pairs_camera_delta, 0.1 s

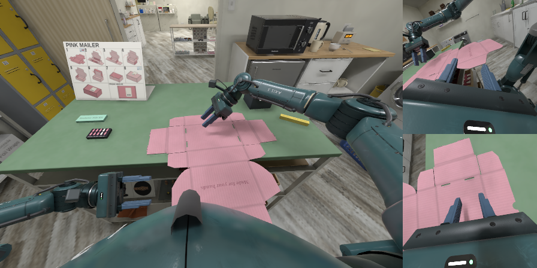R 15 -58 575, -66 58 48, -11 -71 69, 40. L -158 162 385, 100 -5 8, 6 99 -15, 55. Base. Head -4 45. Camera 1288, 0 -70 -71

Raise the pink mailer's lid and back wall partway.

R: position x=-13 y=+4 z=+7 rotation rx=-0.5 ry=-1.1 rz=+1.1 | L: position x=+11 y=+10 z=+9 rotation rx=+3.5 ry=+0.7 rz=-0.7 | base forward=+0 left=+0 turn_left=+0.0
